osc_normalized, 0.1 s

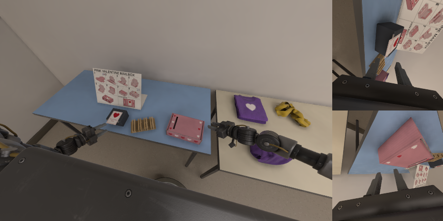R 550 -188 142, 53 57 -63, -74 68 0, 34. L 385 502 109, 86 -33 -40, 42 0 91, 42. Base. Camera 123 18 774, 60 14 -79, 23 -97 0

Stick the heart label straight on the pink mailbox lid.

[0.000, 0.000, 0.000, 0.000, 0.000, 0.000, 0.38, 0.075, 0.014, -0.040, 0.000, 0.000, 0.000, 0.23, 0.000, 0.000, 0.000]
